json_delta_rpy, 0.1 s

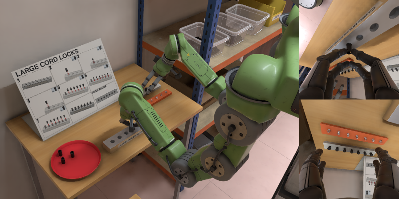R 591 -187 105, 39 2 -92, -6 100 0, 126, tips 18 -74 147, 18 74 147, -18 74 147, -18 -74 147. L 534 46 66, 25 -38 -89, 83 55 0, 8, tips 18 11 147, 18 -13 147, -18 -5 146, -18 6 146. Base. Camera -24 780 943, 42 -64 -64, -81 -58 4

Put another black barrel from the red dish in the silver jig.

{"left": {"position": {"x": 0.2, "y": -0.2, "z": -3.4}, "grip": 0.00}}
